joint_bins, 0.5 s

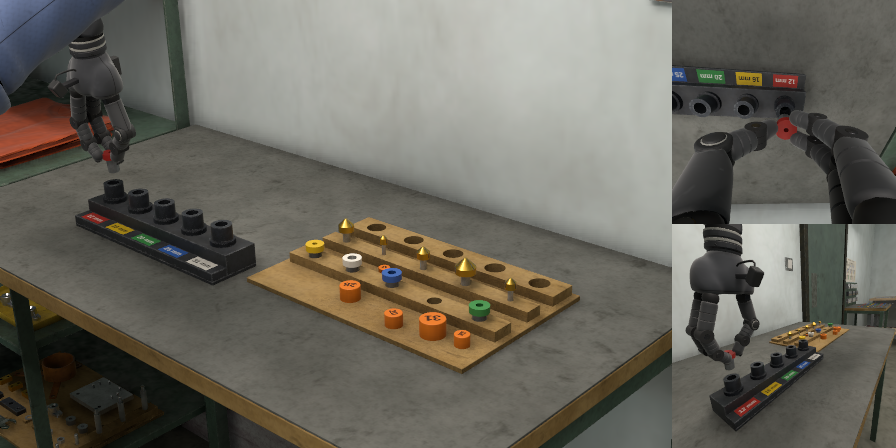R joints 117 2 -105 112 -66 13 104, 592 212 134, 11 7 -99, -12 99 5, 15, tips 0 -19 175, 15 16 177, -15 19 178. Torso joints 623. Camera -223 -1445 751, 57 72 -39, 78 -63 -4

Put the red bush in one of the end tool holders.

125 126 127 127 129 125 129 1 128 128 128 128 128 128 128 128 128 128
